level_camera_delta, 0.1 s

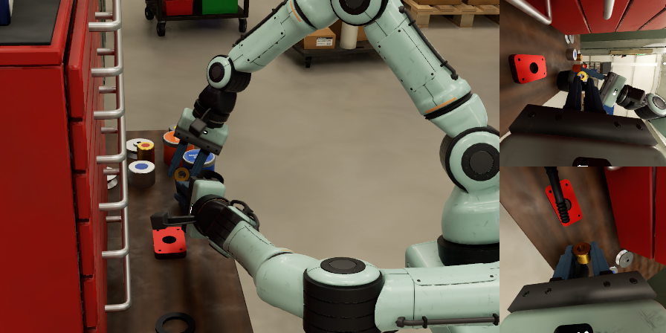R -103 678 1266, -38 92 -7, -92 -38 5, 31. L -88 650 1143, -40 20 90, 14 -95 27, 11. Camera 794, 2 46 89, 100 -5 0

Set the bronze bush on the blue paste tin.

R502489504496505509470 L495490528493500508489
